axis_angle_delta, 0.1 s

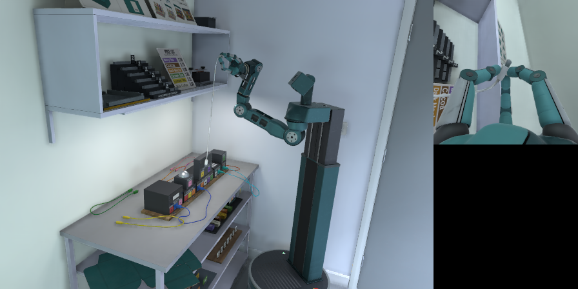R 487 -127 1625, 83 26 49, -48 -11 87, 11, tips 0 -19 153, 10 6 150, -10 6 150. Base. Camera 1083 1465 1671, -33 -90 -30, -94 33 4

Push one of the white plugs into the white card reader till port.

position: -2.1 -3.6 0.5; rotation: 0.82 0.12 -0.56 5.4; gripper: 0.0; thumb: 0.0 1.0 -0.5; index: -0.4 -0.5 -0.3; middle: 0.4 -0.4 -0.3
base: 0.0 0.0 0.0
